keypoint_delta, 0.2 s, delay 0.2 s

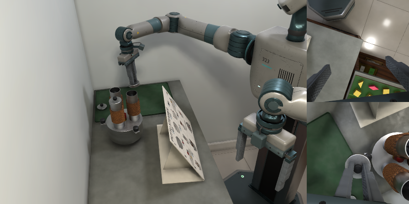R -150 781 1315, 8 100 -5, -49 0 -87, 18. L 270 651 555, 0 100 0, 58 0 -82, 128. Base. Camera 1050, -3 58 82, 100 5 0

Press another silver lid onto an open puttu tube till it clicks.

R424432438497500482515500513 L500500500500500500500500500 B500500500
